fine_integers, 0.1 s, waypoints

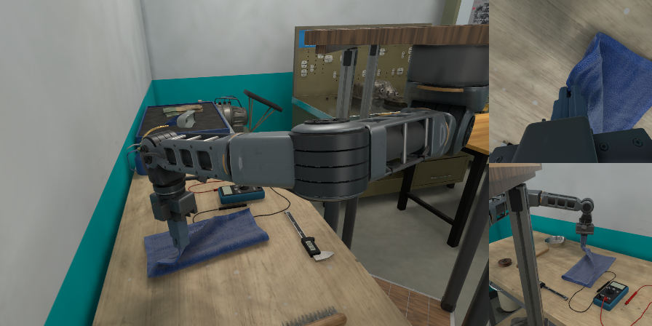R 674 -450 90, 4 12 -99, -1 -99 -12, 4. Camera 1051 -25 530, -77 -49 -41, -53 85 -3
67392,-45008,9044,-30171,219,-630,401

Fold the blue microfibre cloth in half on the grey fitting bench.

66403,-49919,12316,-28954,4059,-1086,0
